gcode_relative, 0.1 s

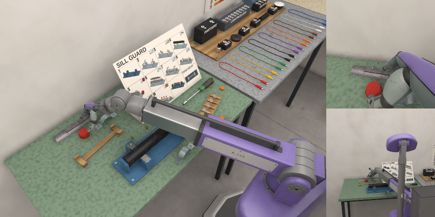R 807 352 61, 10 62 -78, 99 -17 0, 37, tips 15 9 122, 16 86 123, 6 36 87, -9 31 78, -19 32 71. Base. Camera 96 629 929, 45 -48 -75, -75 -66 -2

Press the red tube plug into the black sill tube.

G91 G1 X0.0 Y2.0 Z-5.7 A0.0 B0.0 C0.0 S37.7
